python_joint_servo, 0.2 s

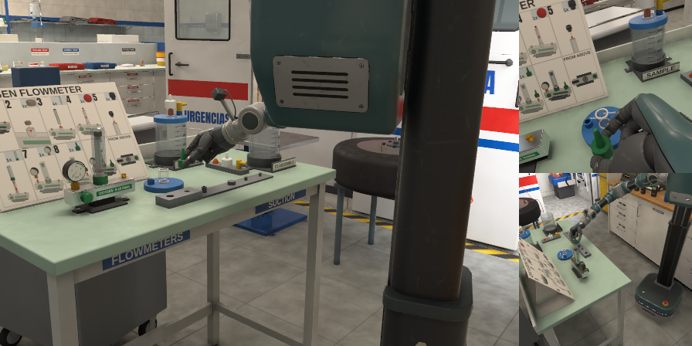R joints -19 62 7 90 59 -20 66, 522 -488 90, 56 48 -68, 65 -76 -1, 10, tips 15 29 124, 15 66 126, 7 44 65, -10 41 58, -21 40 53. Torso joints 766. Base. Camera -106 652 395, 34 -91 -25, -94 -35 2
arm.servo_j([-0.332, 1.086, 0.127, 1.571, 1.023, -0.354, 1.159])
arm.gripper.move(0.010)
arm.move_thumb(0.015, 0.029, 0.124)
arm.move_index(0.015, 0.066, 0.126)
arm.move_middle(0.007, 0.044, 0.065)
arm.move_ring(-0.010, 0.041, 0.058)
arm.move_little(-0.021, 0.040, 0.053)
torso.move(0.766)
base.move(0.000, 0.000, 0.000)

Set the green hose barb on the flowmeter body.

arm.servo_j([-0.059, 1.107, -0.110, 1.516, 1.124, -0.391, 1.050])
arm.gripper.move(0.000)
arm.move_thumb(0.016, 0.038, 0.122)
arm.move_index(0.016, 0.057, 0.123)
arm.move_middle(0.007, 0.044, 0.064)
arm.move_ring(-0.010, 0.042, 0.057)
arm.move_little(-0.021, 0.041, 0.052)
